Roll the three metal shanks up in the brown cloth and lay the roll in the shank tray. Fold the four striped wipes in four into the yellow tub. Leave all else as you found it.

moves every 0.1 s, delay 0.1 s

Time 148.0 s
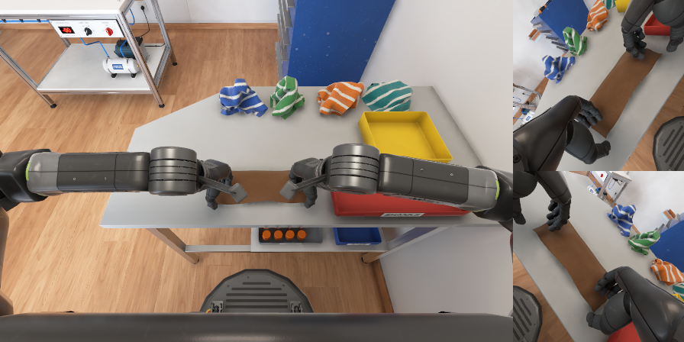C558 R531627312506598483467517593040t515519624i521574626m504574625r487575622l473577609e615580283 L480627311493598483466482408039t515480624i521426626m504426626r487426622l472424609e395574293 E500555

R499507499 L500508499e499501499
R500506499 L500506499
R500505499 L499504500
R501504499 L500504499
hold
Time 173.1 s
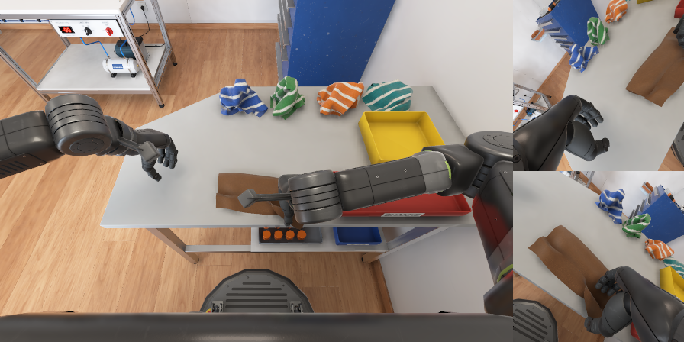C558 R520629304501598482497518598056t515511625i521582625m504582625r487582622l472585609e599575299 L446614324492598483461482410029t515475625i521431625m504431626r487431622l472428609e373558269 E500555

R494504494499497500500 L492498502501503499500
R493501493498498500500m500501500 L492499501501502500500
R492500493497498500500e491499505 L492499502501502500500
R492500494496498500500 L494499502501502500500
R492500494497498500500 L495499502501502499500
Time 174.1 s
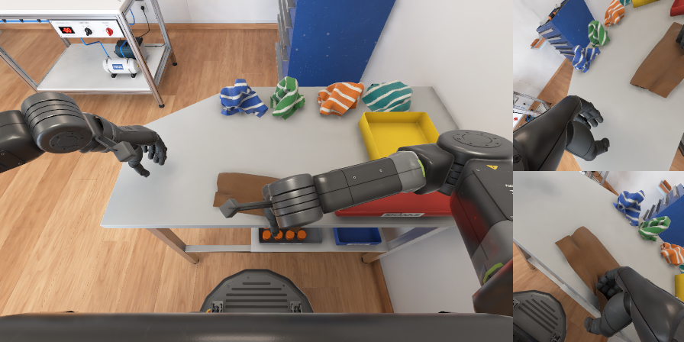C558 R512630298503597475490525596056t515511625i521582625m504583625r487582622l472585609e591578303 L439614326493599487454485412029t515475625i521431625m504431626r487431622l472428609e370556263 E500555

R492499496 L498499501501501500500
R494499497499499500500
R496499498499499500500 L500499500
R498499499
hold
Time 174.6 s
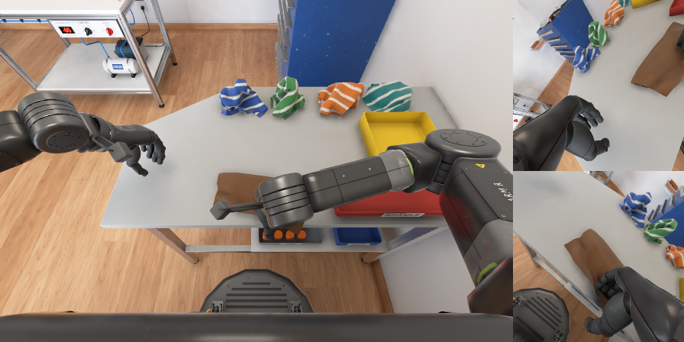C558 R508630297504596473488528595056t515511625i521582625m504583625r487582622l472585609e587579304 L438614327493599488453486413029t515475625i521431625m504431626r487431622l472428609e370556262 E500555

hold
hold
R499499499500499500500 L499499500500501500500
R496499499 L498498500
R493499500499498500500 L496498501501501500500
R492499500499497500500 L495498501
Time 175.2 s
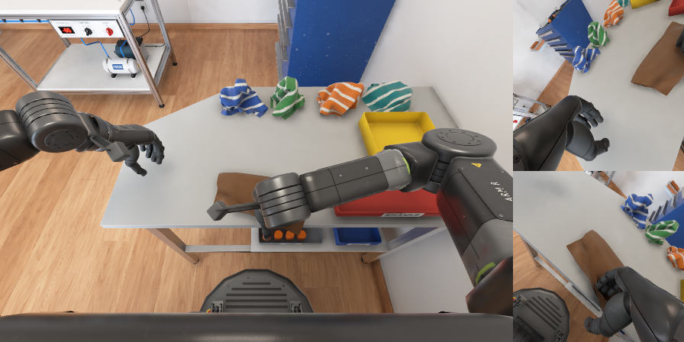C558 R507630296504596472487528595056t515511625i521582625m504583625r487582622l472585609e586579305 L438614327493599488452486413029t515475625i521431625m504431626r487431622l472428609e370555261 E500555

R491499500499497500500 L494499501501501500500
R490499499500497500500 L494498501500502500500
R489499499500497500500 L493498501500502499500
R490499500500497500500 L494498501
R490499500e489497505 L494498501501501500500
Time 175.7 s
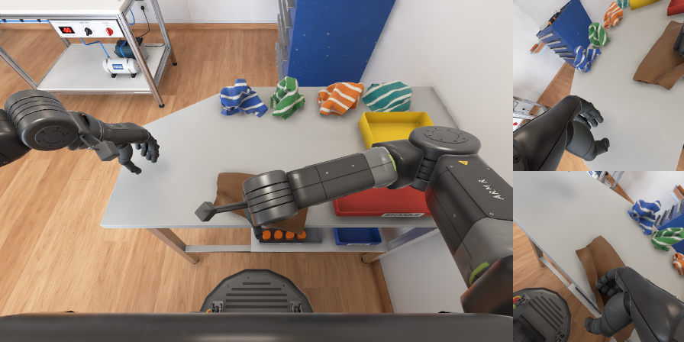C558 R501630296506596472482529594056t515511625i521582625m504583625r487582622l472585609e581579306 L434613328494599489450487414029t515475625i521431625m504431626r487431622l472428609e369555259 E500555

R490499500500498500500 L495498501501501500500
R489499501500498500500 L495498501501501500500
R489499501500497500500 L495498501
R489499502 L495497501501502500500
R489500502500498501500 L495497501
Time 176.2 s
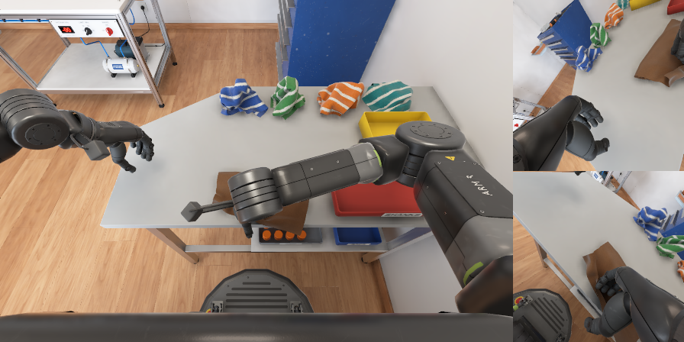C558 R496630297507596472478529593056t515511625i521582625m504583625r487582622l472585609e575578308 L431613329494599490449488415029t515475625i521431625m504431626r487431622l472428609e368554256 E500555

R489499501500497501500 L495498501
R489499501500497500500 L494499501500501500500
R489499501500497500500 L494499501501502499500
R488500501500497500500 L494499501
R488499500500496500500 L494499502501502500500
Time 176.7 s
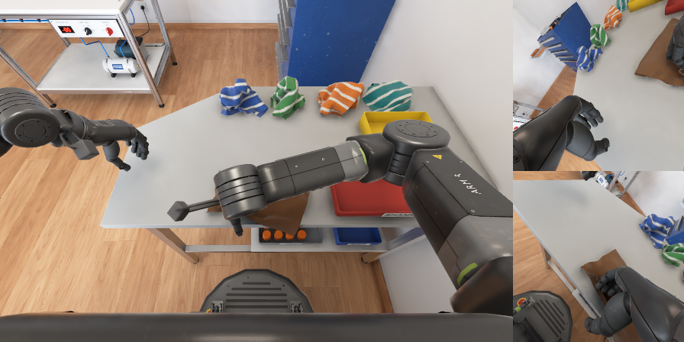C558 R490630298509596472473530592056t515511625i521582625m504583625r487582622l472585609e570578309 L428613330495600492446490417029t515475625i521431625m504431626r487431622l472428609e368553254 E500555

R488499500500496500500 L494499502501502500500
R490499500500497501500 L495499501
R491499499500497501500 L496499501500501500500
R492499498 L498498502500501500500
R492499496500498500500 L498498502
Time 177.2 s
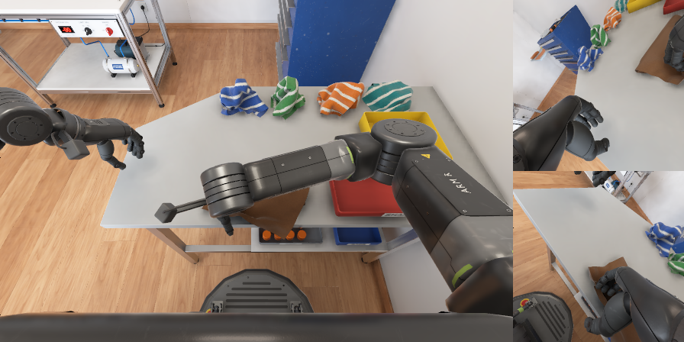C558 R484630298510595472468530590056t515511625i521582625m504583625r487582622l472585609e565578310 L425613330495600493444491418029t515475625i521431625m504431626r487431622l472428609e367553253 E500555

R492498494499498499500 L498499502500501500500
R493498493498498499500 L498499501
R494498493 L500499501500501500500
R497499494498499500500 L500499501
R499499496
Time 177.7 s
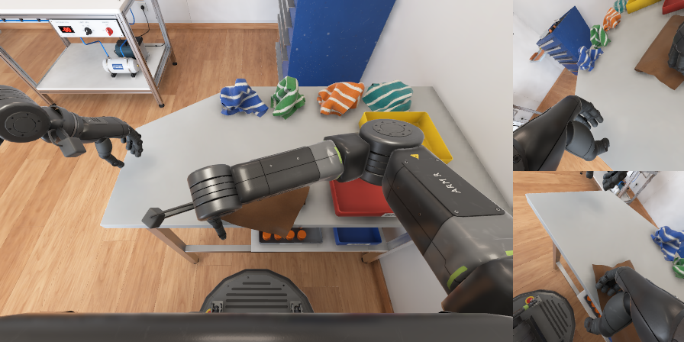C558 R480629295512595470466532588056t515511625i521582625m504583625r487582622l472585609e560579310 L424613332495600493442491419029t515475625i521431625m504431626r487431622l472428609e367553253 E500555

hold
hold
hold
R501498500i500501500r500501500l500501500
R502494500501501500500t500494500i500507500m500506500r500507500l501504500
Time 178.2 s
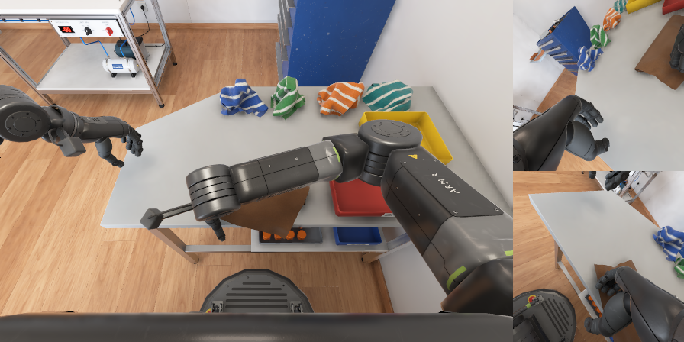C558 R480629295512594469465533588056t515511625i521582625m504583625r487582622l472585609e560579310 L423613332495600493442491419029t515475625i521431625m504431626r487431622l472428609e367553253 E500555

R503489501t500488500i500512500m500512500r500512500l501507499e499492503
R505484502501503501500t500485500i500514500m500515500r500514500l500509497e501490504
R507482503502504501500m500510500l499509496
R508484503502505501500
R509487505503505501500
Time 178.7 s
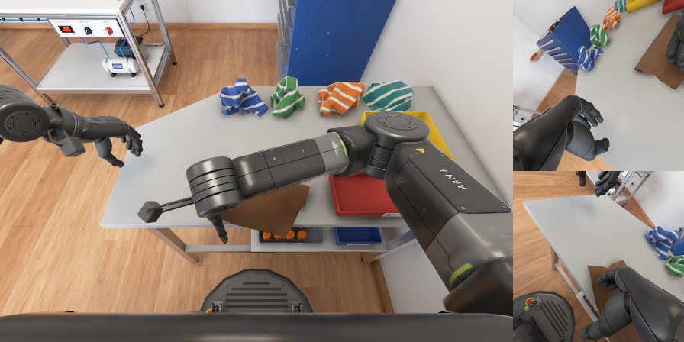C558 R482623296510595471469530590087t515496625i521598625m504598625r487598622l473594607e561576311 L423612332495600493442491419029t515475625i521431625m504431626r487431622l472428609e367553253 E500555

R512491509503507501500
R515494512504510501500
R519495516505513501500
R522495520506514501500
R524495522507515500500
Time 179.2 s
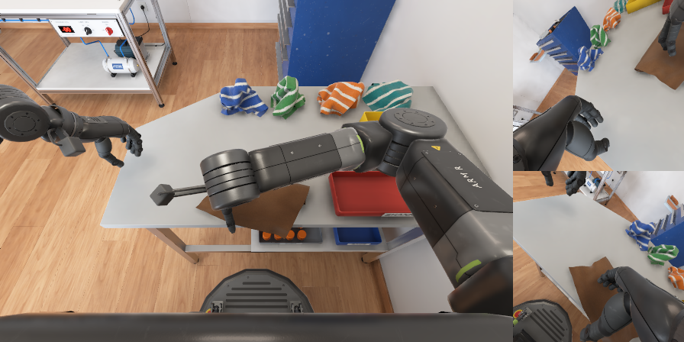C558 R488619302504597477484523596088t515495625i521598625m504598625r487598622l473595607e566574311 L423612332495600493442491419029t515475625i521431625m504431626r487431622l472428609e367553253 E500555

R523496523507515500500e516486502
R521497522507514500500e513481503
R520497520506513500500e511484502
R516498515505511500500e507490501
R512498512505509499500e503490502
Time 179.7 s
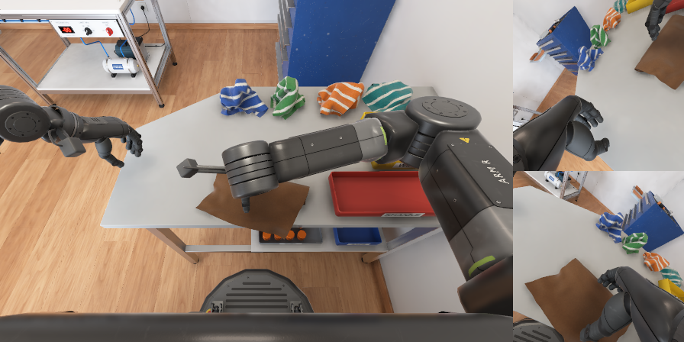C558 R498618313499599487506513599088t515495625i521598625m504598625r487598622l473595607e574568312 L423613332495600493442491419029t515475625i521431625m504431626r487431622l472428609e367553253 E500555

R507499509505507499500e499490503
R505500506504506499500e497491503
R504501504503504500500e498490503
R503501503502503500500e497491502
R503501502502503500500e496492502
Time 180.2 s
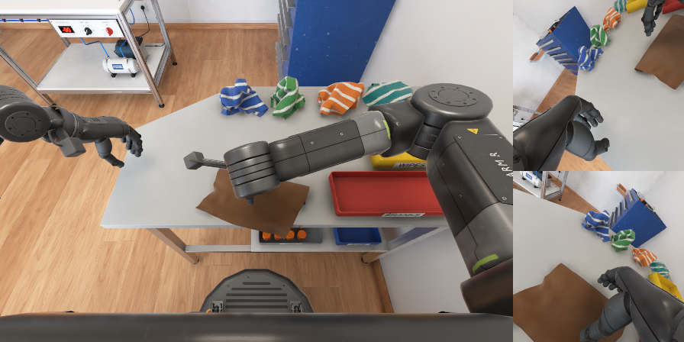C558 R502618318499600494519506598088t515495625i521598625m504598625r487598622l473595607e575563313 L423613332495600493442491419029t515475625i521431625m504431626r487431622l472428609e367553253 E500555

R502500501e496492502
R501500500501501500500
R501499500
hold
hold
R502502501501500499500t500504500i500495500m500495500r500496499l500498501
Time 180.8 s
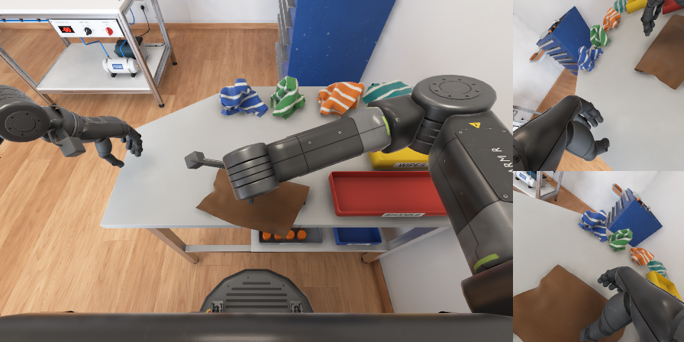C558 R502619319499600496522504598088t515495625i521598625m504598625r487598622l473595607e574561313 L423613332495600493442491419029t515475625i521431625m504431626r487431622l472428609e367553253 E500555

R503505502
R504507503502501500500t500504500i500496500m500495500r500496500
R506508504503501500500t500504500i500497500m500496500r500497500
R506510504t500504500
R505510504502501499500t500504500i500498500m500499500r500498500
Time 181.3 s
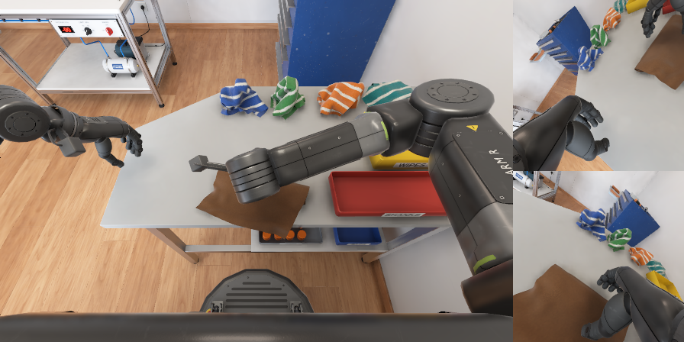C558 R504622320500600499523501597077t515500625i521592626m504592625r487593622l473593608e575562313 L423613332495600493442491419029t515475625i521431625m504431626r487431622l472428609e367553253 E500555

R503510503502501500500t500500499
R502509501t500504500i500498500m500498500
R501508500t500499500i501500500m500499500
R501508499m500501500
R501508499t500498500i500501500m500501500
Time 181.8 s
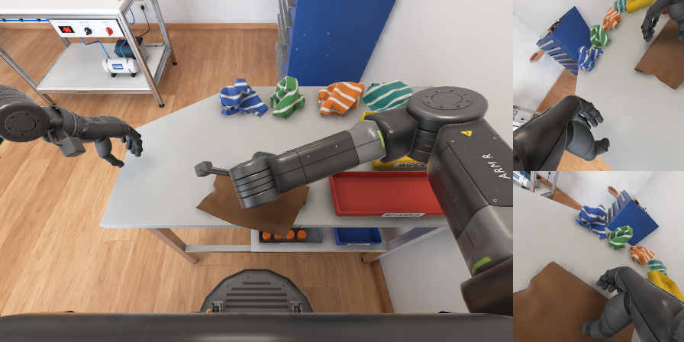C558 R505627322500600501523499597071t515504625i521590626m504590625r487591622l473593608e575565312 L423613332495600493442491419029t515475625i521431625m504431626r487431622l472428609e367553253 E500555

R501508499e497501500
R501507500
R501506500
R501506499
R501504499
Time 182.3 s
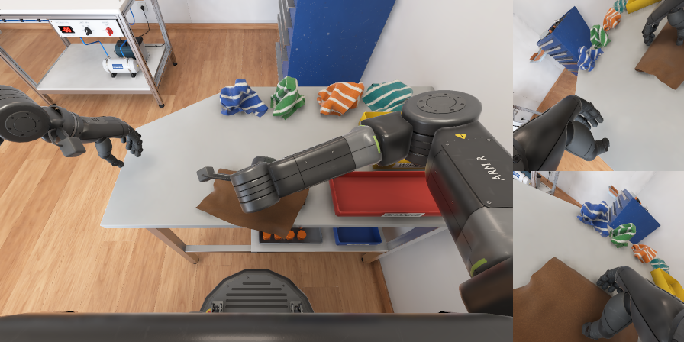C558 R505632322500600501523499597073t515503625i521591626m504591625r487591622l473593608e575566312 L423613332495600493442491419029t515475625i521431625m504431626r487431622l472428609e367553253 E500555

hold
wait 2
Rt500504500i500496500m500495500r500495500l500495501
hold
Rt500504500i500496500m500495500r500495500l500496501
Rt500504500i500495500m500495500r500495500l500494500
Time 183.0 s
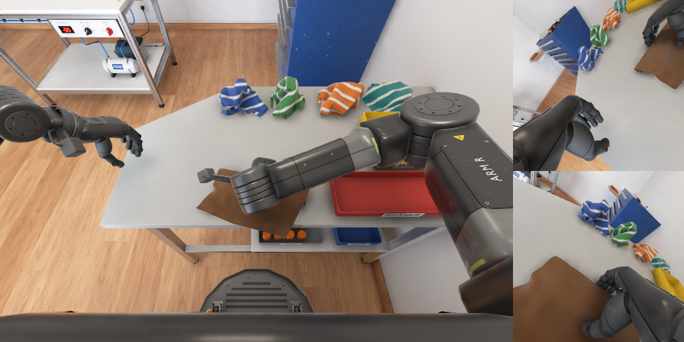C558 R505633322500600501523499597068t515505625i521588625m504587625r487588622l473589609e574567312 L423613332495600493442491419029t515475625i521431625m504431626r487431622l472428609e367553253 E500555

Rt500504500m500495500r500495500l500494500
Rt500504500i500495500m500495500r500495500l500495500
Rt500504500i500495500m500495500r500495500l500495500
Rt500504500i500495500m500495500r500495500l500494500
Rt500504500i500495500m500495500r500495500
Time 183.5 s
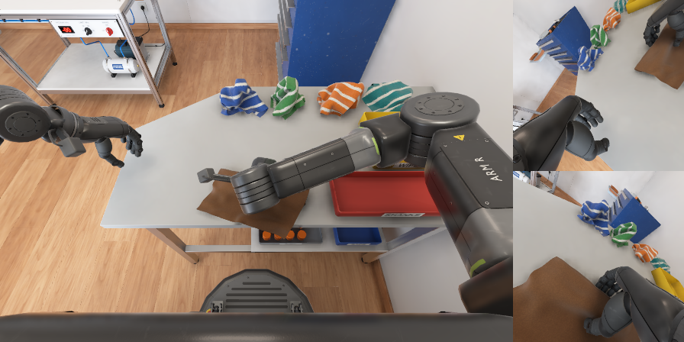C558 R505632322500600501523499597056t515510625i521582625m504581626r487580622l473581609e574567312 L423613332495600493442491419029t515475625i521431625m504431626r487431622l472428609e367553253 E500555

Rt500504500i500495500m500495500r500495500l500495500
Rt500505500i500495500m500494500r500495500l500495500
Ri500495500m500494500r500495500l500495500
Ri500495500m500494500r500495500l500495500
Rt500501500i500494500m500493499r500495500l500495500
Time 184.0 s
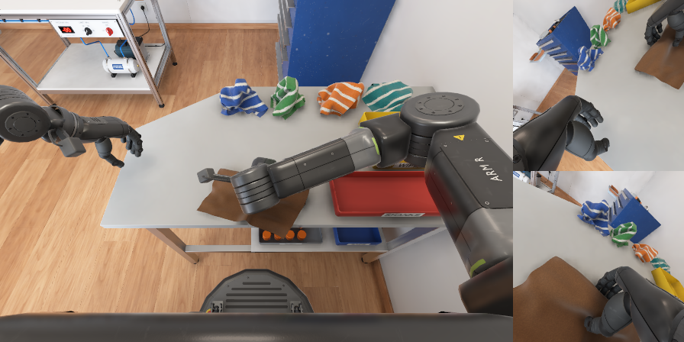C558 R505632322500600501523499597049t515512625i521576626m504576626r487574622l473573609e574567312 L423613332495600493442491419029t515475625i521431625m504431626r487431622l472428609e367553253 E500555

Ri500494500m500493499r500494500l500495500
Ri500493500m500493499r500494500l500495500
Rt500503499i500493499m500493499r500494500l500495500
Rt499503500i500492499m500493499r500494499l500495500
Rt499503500i500492499m500493499r500493499l500495500
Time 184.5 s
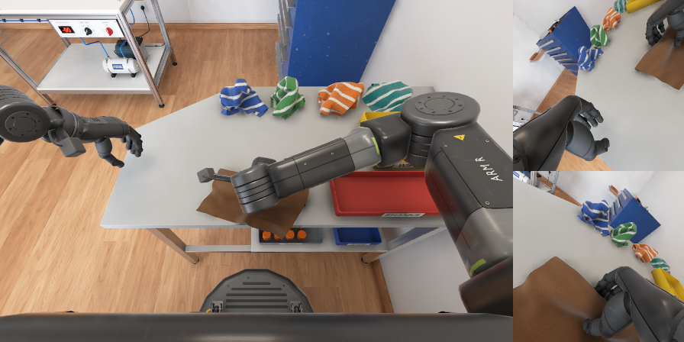C558 R505632322500600501523499597048t516507625i521570626m504570626r487567622l472564609e574567312 L423613332495600493442491419029t515475625i521431625m504431626r487431622l472428609e367553253 E500555

Rm500493499r500494499l500495500
Rt500504500i500493499m500493499r501494500l500495500
Rt500504500i500493499m500493499r501494500l500495500
Rm500493499r501494500l500495500
Rt499505500i500493499m501493499r500493499l500495500
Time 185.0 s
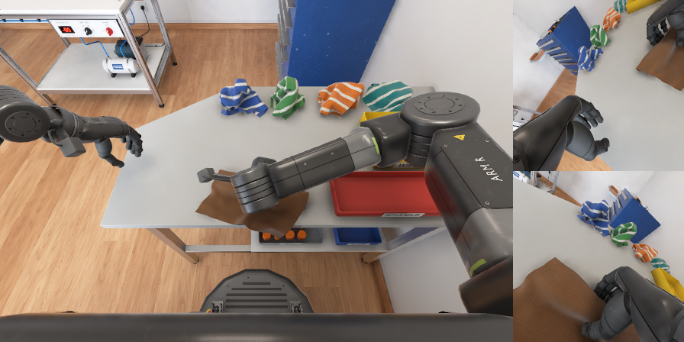C558 R505632322500600501523499597047t516502624i521565626m503564626r487561622l472556609e574567312 L423613332495600493442491419029t515475625i521431625m504431626r487431622l472428609e367553253 E500555

Rt499505500m501495499r500492499l501495500
Ri500497499m500497498r500497499
Rt498511500i500496498m500496498r501497498l501505500
Rt498514500i500495498
hold
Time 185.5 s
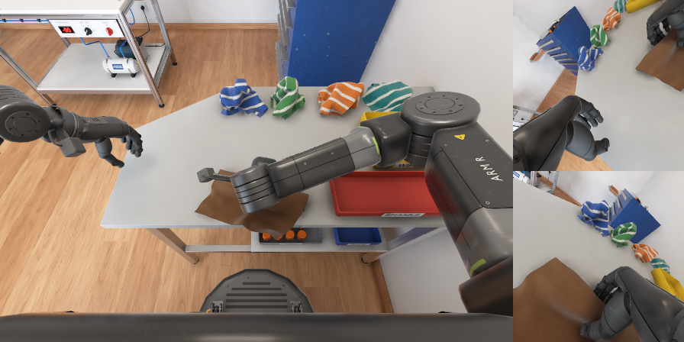C558 R505632322500600501523499597046t517501624i521563626m504561626r487558623l473551609e574567312 L423613332495600493442491419029t515475625i521431625m504431626r487431622l472428609e367553253 E500555

Rr500498499
hold
hold
hold
hold
